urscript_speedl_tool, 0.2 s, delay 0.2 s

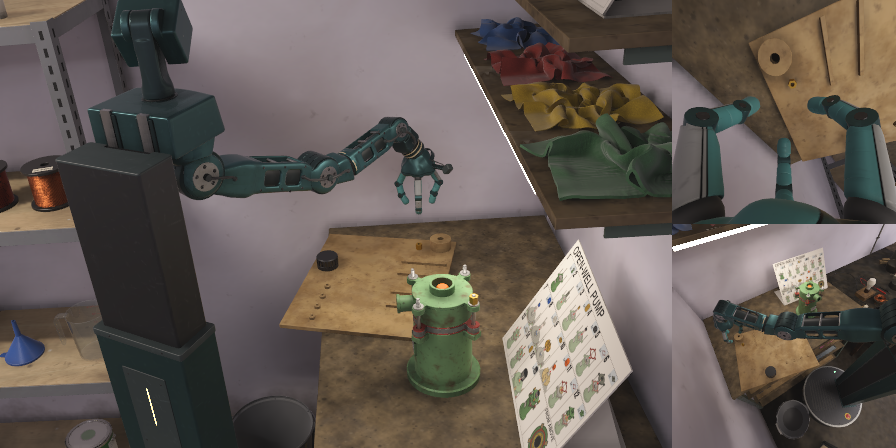R 157 891 1753, 0 100 0, -91 0 -41, 64, tips 0 -41 152, 35 20 152, -35 20 152. Base. Camera 1041, -4 47 88, 100 8 0

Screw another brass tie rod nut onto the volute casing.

speedl(in_tool([0.000, 0.000, 0.097, 0.00, 0.00, 0.00]), a=5)
rq_move(143)
set_thumb([0.000, 0.000, 0.000])
set_index([0.000, 0.000, 0.000])
set_middle([0.000, 0.000, 0.000])
set_base([0.000, 0.000, 0.00])
